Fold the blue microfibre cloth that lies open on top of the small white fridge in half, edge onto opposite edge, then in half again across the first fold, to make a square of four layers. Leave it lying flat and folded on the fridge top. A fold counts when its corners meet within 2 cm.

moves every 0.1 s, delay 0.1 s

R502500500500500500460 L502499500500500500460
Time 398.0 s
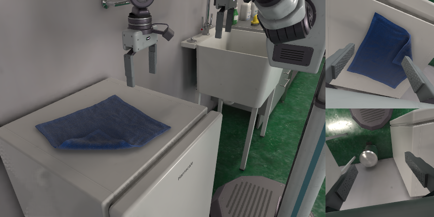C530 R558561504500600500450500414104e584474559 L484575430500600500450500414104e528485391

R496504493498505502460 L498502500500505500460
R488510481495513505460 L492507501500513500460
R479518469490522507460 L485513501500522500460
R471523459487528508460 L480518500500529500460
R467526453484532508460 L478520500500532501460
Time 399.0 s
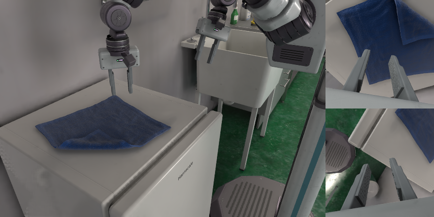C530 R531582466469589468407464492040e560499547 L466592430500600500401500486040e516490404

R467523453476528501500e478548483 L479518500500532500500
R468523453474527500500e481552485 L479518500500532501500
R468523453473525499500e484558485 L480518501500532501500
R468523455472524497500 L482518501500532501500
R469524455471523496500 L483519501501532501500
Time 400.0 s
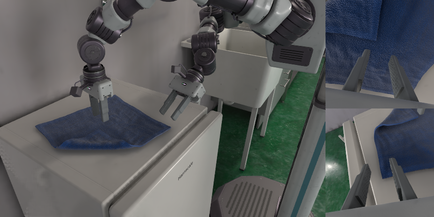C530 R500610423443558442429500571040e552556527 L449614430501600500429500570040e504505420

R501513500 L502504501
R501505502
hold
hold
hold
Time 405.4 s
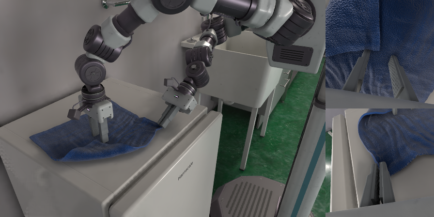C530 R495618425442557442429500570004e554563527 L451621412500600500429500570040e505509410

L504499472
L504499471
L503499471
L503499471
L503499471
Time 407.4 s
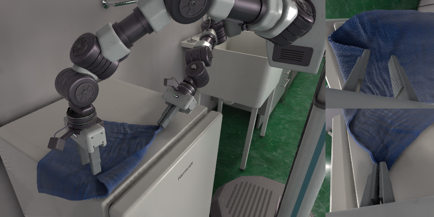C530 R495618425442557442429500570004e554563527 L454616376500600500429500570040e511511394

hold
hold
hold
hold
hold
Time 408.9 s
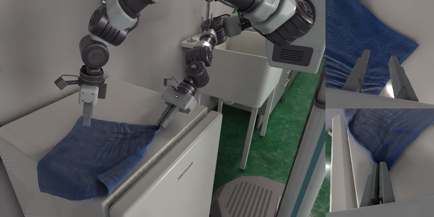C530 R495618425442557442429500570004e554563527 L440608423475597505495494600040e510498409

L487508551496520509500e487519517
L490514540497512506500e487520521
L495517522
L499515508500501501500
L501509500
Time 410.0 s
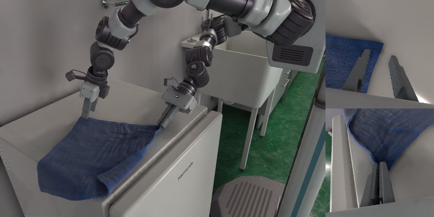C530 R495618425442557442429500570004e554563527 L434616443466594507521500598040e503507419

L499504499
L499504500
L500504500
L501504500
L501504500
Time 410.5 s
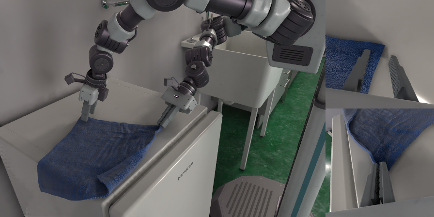C530 R495618425442557442429500570004e554563527 L433619443467594507521500598040e502509420

L501504500
L501505500
L502498500
hold
hold
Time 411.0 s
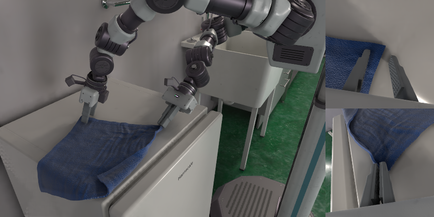C530 R495618425442557442429500570004e554563527 L433620443466594507521501598040e502510420

hold
hold
hold
L501500501
L501501500501500500491
L500502498
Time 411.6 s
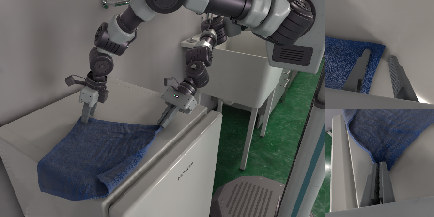C530 R495618425442557442429500570004e554563527 L433620443466594507521500598040e502511420

L500503495500500500483
L500502494
L500502495500500500488
L499502495
L500502495500500500491
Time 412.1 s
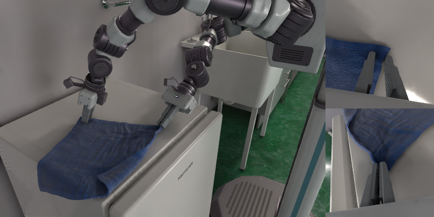C530 R495618425442557442429500570004e554563527 L432621441466594507521500598017e502511419

L500501496500500500493
L500500497
L501498499
L501497499
L501497500
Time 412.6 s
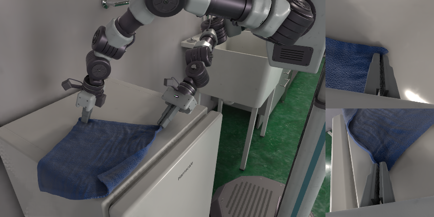C530 R495618425442557442429500570004e554563527 L431621439467594507521500598004e502512418

L501497500
hold
hold
R503497506502495499500 L502498501500497500500
R504496513505489498500 L503498501500494500500
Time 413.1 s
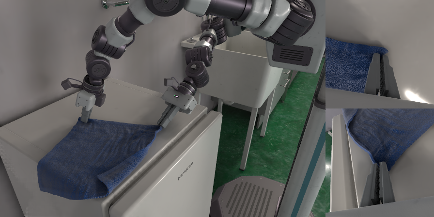C530 R495618425443558441428500569004e554562528 L431621439467594507521500598004e502512418

R504496520507484497500 L503497502500491500500
R506498523507480497500 L504497502500489499500
R506499524506478497500 L504498501500489499500
R506500524505478497500 L504498501500488500500
R506500524504478497500 L504498501500488500500
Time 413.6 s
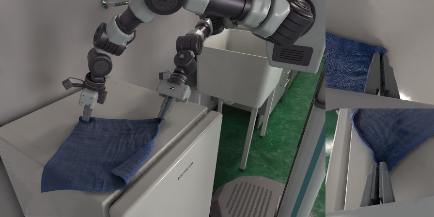C530 R497617435464566434411497545004e552553535 L432620439467594502505500600004e502511420

R507500524502477498500 L504498501500488500500
R507499524500477498500 L504498500500488500500
R507500525498477498500 L504497501500488500500
R507499523497478499500 L504497501499489500500
R507499520496481499500 L504498501499491501500
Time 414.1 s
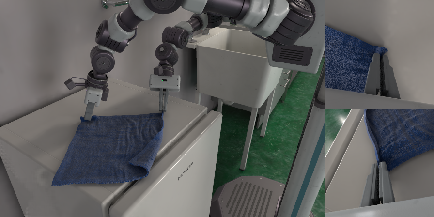C530 R500618449499568427400500501003e551545536 L434620440467594494480499598004e501511424

R506499516496485499500 L503498501500492501500
R505498513497488499537 L503498500500494501500
R504497508498493500500 L502498500500497500500
R503496506
R502493506
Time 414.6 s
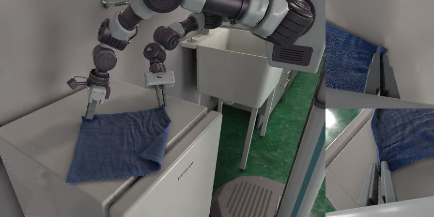C530 R501617456515564425402500480012e551545532 L434619440467594490470500595004e501511425

R501490507
R500482509 L502499500
R500477510501502499500
R500481509507510497500
R500489506513520494500
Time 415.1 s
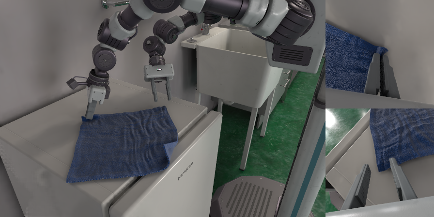C530 R500609460514565426401501483040e551538539 L434620440467594490470500595004e501511425

R500493504516529493500
R499495505517535494500
R498500506516539495500
R498506506513541497500
R498509504509542500500
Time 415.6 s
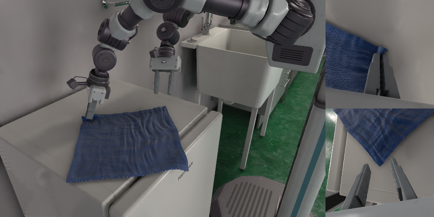C530 R499607463487582445407509536040e552532545 L434619440467594490470500595004e501511425

R498508504506541503500
R499507504503538506500
R499506503501533507500
R499504502499526506500
R500503502498519505500
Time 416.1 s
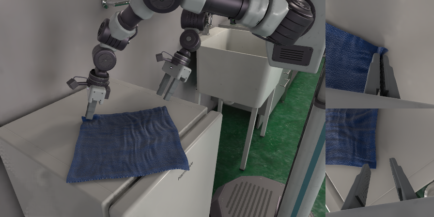C530 R498612465453585475453501588040e551534538 L434619440467594490470500595004e501511425

R501501502499510503500
hold
hold
hold
R497503490498500507500
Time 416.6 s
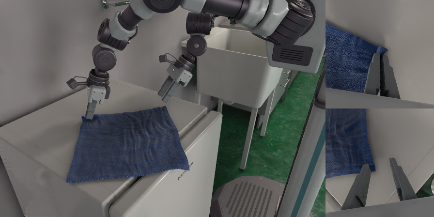C530 R497613465446582482469500595040e550536534 L434620440467594490470500595004e501511425

R494506482497500513500
R496509483497500510500
R498510489e501517494
R500509495e502518497
R502507499e502516501
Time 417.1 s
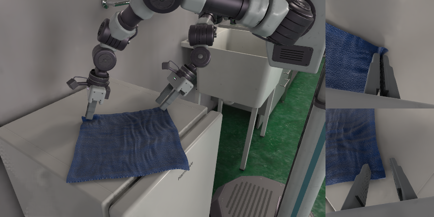C530 R495618458436574480469500595040e551544531 L434620440467594490470500595004e501511425

R502505501
R502503500500500500491
R502503498
R502503495501500500482
R502503495
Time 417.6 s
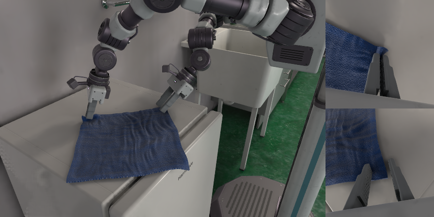C530 R495619457436574479470500595028e551547530 L434619440467594490470500595004e501511425

R502503496500500500490e502510495
R502503496500500499490
R502503496500500499491
R501502496501500500494e501507494
R501501497e501509497
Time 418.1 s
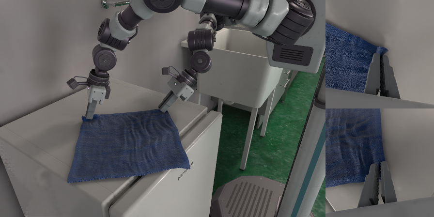C530 R495620454436574480470500595005e551550528 L434619440467594490470500595004e501511425

R502499498
R502497499
R502492499
R502488500
R502490501
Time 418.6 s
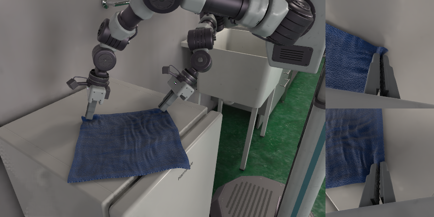C530 R495617454436574480470500595005e551549528 L434620440468594490470500595004e501511425

hold
hold
hold
hold
R498487504501497500500 L499487497502496501500
R493474509501494500500 L497473493503493502500
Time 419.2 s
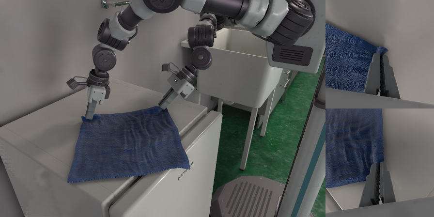C530 R494615454436574479468499595005e551548529 L434618439467594490468499595004e502510424

R489462514502491501500 L496461489505490503500
R487456517502488501500 L495454487506488503500
R485452517503487502500 L495451487507488503500
R483452517503487502500 L496451487507488503500
R482453516502488502500 L497453487507488503500
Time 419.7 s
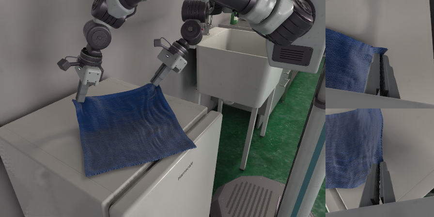C530 R486592463440574470449494586005e551532541 L431595433464593494450486586004e508498414

R482452516502488502500 L498452487507488503500
R482452516502488503500 L499452488507488502500
R481452516501488503500 L500452488507487502500
R480453515501488503500 L501452489507487502500
R480453515502488504500 L502452490507488502500
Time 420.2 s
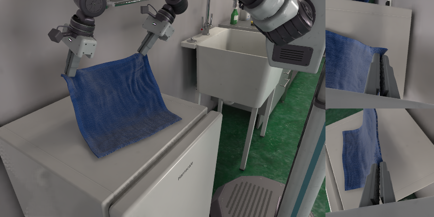C530 R475567471445573459432489572005e555517547 L430570426461592498433473569004e516489407

R480452513502488504500 L503452490507488502500
R481452512501488504500 L504453491506489502500
R484452510501489503500 L506452492505490501500
R491454507500491501500 L510454492504491498500
R511470494499494498500 L523470487501494494500
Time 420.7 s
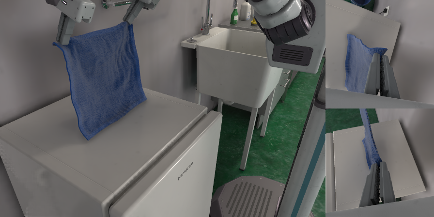C530 R466544476450571451420483558005e557505541 L431547422459591500423465553004e522481406

R532492483499497495500 L536492481498498490500
R542512477498498494500 L542513477497499488500
R543525477498497493500 L543526477497499487500e503506483
R540533478498497493500 L541534478497500487500
R538536478498497493500 L540537478497500487500
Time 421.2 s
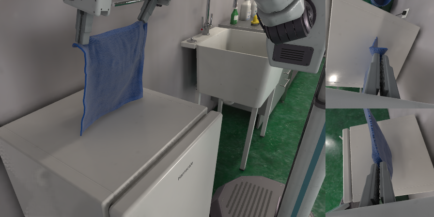C530 R484548465461574445415494552005e558505545 L452551410479598496415484550004e528478399

R538537479498497492500 L539538479496499488500
R538537480498497492500 L539537480496499488500e499508490
R537537481498498494500 L538537481497500490500e500509488
R535539483499498496500 L535538482498500492500
R528541486 L528541485
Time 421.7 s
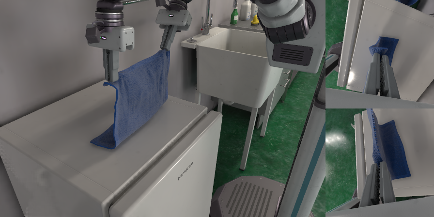C530 R503569455472576442413505549005e554520548 L471572399498599490413503550004e530484389

R518544490500499499500 L518545490500500498500
R499544501499500499500 L499544502
R481541513499500499500 L481540513500500498500
R471540521 L471538520500499498500
R470538521 L470536520500500498500
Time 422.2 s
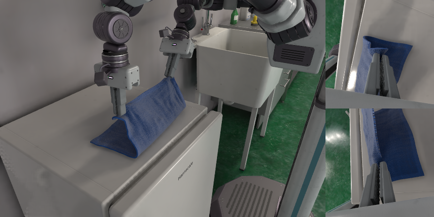C530 R499592456473576441413507549005e553536550 L467596401502599490413507549004e519496391

R475534516500499499500 L475533516501500499500
R480530512 L480529513501500499500
R486523509 L485522510
R490517507 L488516508501500500500
R495508505 L494507505
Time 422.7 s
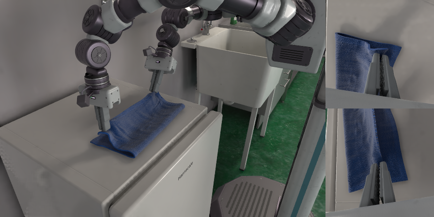C530 R488608463475577441412508547005e553543546 L457611407505599491413509549004e508507404

L499501502
hold
hold
hold
hold
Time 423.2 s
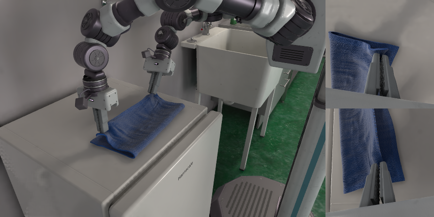C530 R488609463475577441413508548005e553543546 L456611408505600491413508549004e507507405

R496505505499500500500 L497506503
R492511508 L493512505
R492516509 L493516505
R494516506 L495515504
R498513503 L498513502
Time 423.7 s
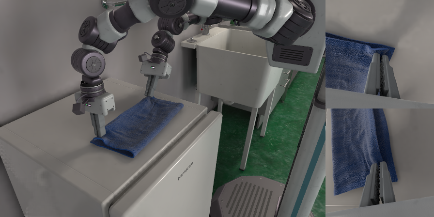C530 R484615466475576440413508548005e553547544 L452618410505599491414509549004e504512409

R500509502500500500525 L500508501500500501526
R502503503
R503497504 L501496501
R503494505 L501491501
R504492506 L501488502
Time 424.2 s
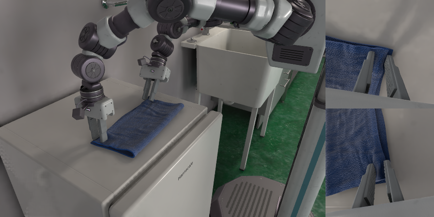C530 R484616468475576440413509548028e553548545 L452619410504600491413508549030e504513409

R506487509 L502483502
R508481514 L501476502
R509478517 L501471502
R509478516 L501472503
R506486510 L501482502
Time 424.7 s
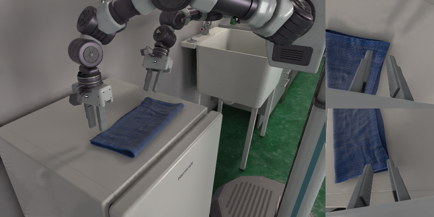C530 R487607475474576440413508548030e555543554 L452607411504600491413508549030e506506410

hold
hold
hold
hold
hold
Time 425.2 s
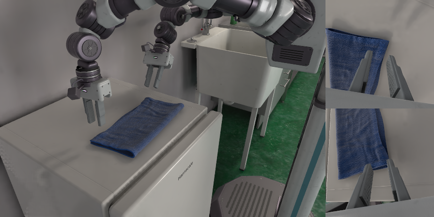C530 R487606475475576440413509548030e555542555 L451606411504600491413508549030e506505410

hold
R502499501 L502498501
hold
L502499501
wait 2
R511492507502500499500 L511497511500509500510
R521485514505500499500 L520496523501518499500
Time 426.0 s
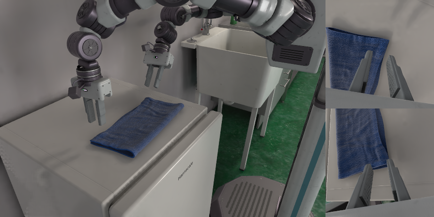C530 R487606476475576440413509548030e555542555 L451605412504600491413508549030e506505410

R531479520506500498500 L529494534501526499500
R536476524507500497500 L535493540501531499500
R538475526508500496500 L537494543501533499500
R539477526508500496500 L537496543501533499500e504487509
R540479526508500496500 L536499542501533499500e500496507
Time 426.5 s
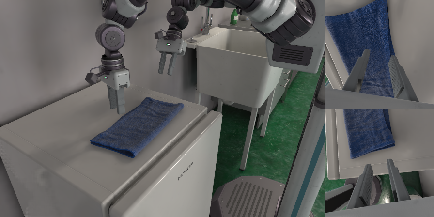C530 R505595488478584451413506549030e562529569 L468603431501600491452508587040e511494411

R541481527508500496500e513480518 L536502542501534498500e497499511
R542482528508499496500 L536504542500534498500e494503515
R542484528508499496500 L536506543500533499500e491508517
R542485528508500496500e519469515 L536509542500533499500e490509522
R542486527508500496500e520468513 L535511541500532499500e491507530
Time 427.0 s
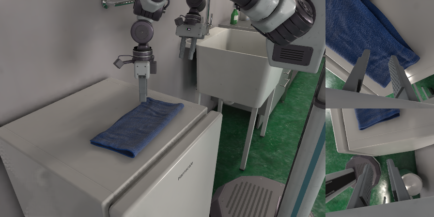C530 R526585502483592463413504550030e571516580 L486606454498600491513509599040e508495419

R538488525508500496500e519472511 L531513536500524499500e490512529
R532489521506500496500e518473508 L525514528500515499500e490515524
R524492516504500497500e515479506 L514515517500507500500e492514517
R516495510503500498500 L506514507501502500500
R509497504 L502508502
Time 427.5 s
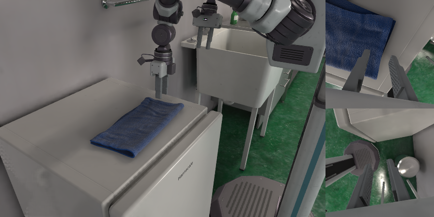C530 R542580514488596474414503551030e580504584 L499613469496600492544509589040e504501430

R503498501 L501502499
hold
hold
hold
hold
R501500499 L501500500
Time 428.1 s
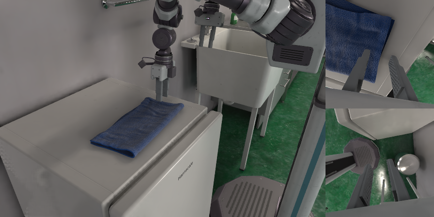C530 R543580514489596475414503551030e580504585 L499615469496600493544508589040e504502429

L500500499
hold
R501500500
hold
hold
L501507501
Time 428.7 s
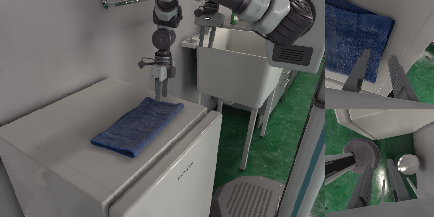C530 R543580514489596475414503551030e580504584 L498615469496600493544508589040e504502429

L501515501
L501514501
L501508501
L502504500500500501500
L502503499500500501491
